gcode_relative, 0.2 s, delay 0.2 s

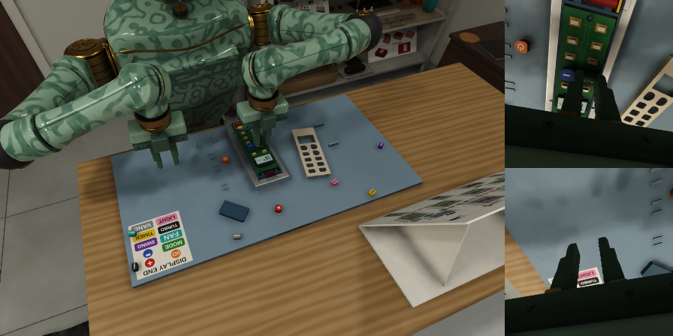R 467 -150 892, 0 0 -100, 13 99 0, 26. L 477 86 867, 0 0 -100, 6 100 0, 15. Base. Camera 989 -180 1468, -57 27 -78, 42 91 0

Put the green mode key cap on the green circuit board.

T2 G91 G1 X0.6 Y0.3 Z-0.6 A0.0 B0.0 C0.0 S5.3
